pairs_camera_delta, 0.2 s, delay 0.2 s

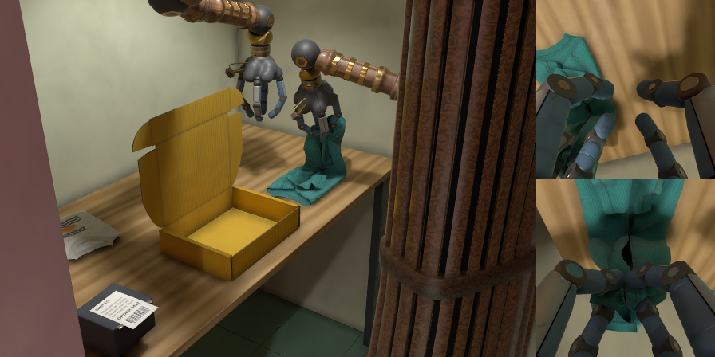R 167 -148 1849, 22 71 67, -21 -64 74, 8, tips 0 -14 174, 13 -1 173, 0 14 174, -14 -1 174. L -22 -204 1836, 1 90 43, -99 -6 15, 44, tips 0 32 179, 32 0 179, 0 -32 179, -31 0 179. Base. Camera 829, -1 -90 -43

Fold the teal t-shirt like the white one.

R: position x=-24 y=+29 z=-25 rotation rx=+4.9 ry=+1.0 rz=-3.1 grip=-8 thumb thumb_x=+0 thumb_y=+16 thumb_z=-10 index index_x=-24 index_y=+1 index_z=-16 middle middle_x=+0 middle_y=-24 middle_z=-17 ring ring_x=+25 ring_y=+1 ring_z=-17 | L: position x=+0 y=+0 z=+0 grip=+1 thumb thumb_x=+0 thumb_y=+0 thumb_z=+0 index index_x=+0 index_y=+0 index_z=+0 middle middle_x=+0 middle_y=+0 middle_z=+0 ring ring_x=+0 ring_y=+0 ring_z=+0 | base forward=+0 left=+0 turn_left=+0.0
